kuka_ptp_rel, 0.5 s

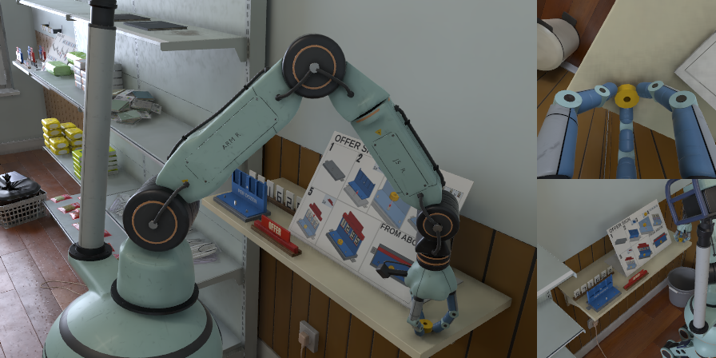R joints 41 31 105 17 34 -60, 374 -324 877, 10 0 -99, 99 10 10, 26, tips 0 -21 147, 19 11 147, -17 10 148. Torso joints 263. Base. Camera -404 -780 1527, 57 72 -38, 79 -61 3

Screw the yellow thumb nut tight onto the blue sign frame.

PTP_REL {A1 0.03, A2 -0.07, A3 0.10, A4 0.05, A5 -0.05, A6 -0.07}
GRIP(8.2)
SET_thumb({thumb_x 0.0, thumb_y 10.3, thumb_z -5.3})
SET_index({index_x -12.9, index_y -7.0, index_z -7.5})
SET_middle({middle_x 11.4, middle_y -6.4, middle_z -7.4})
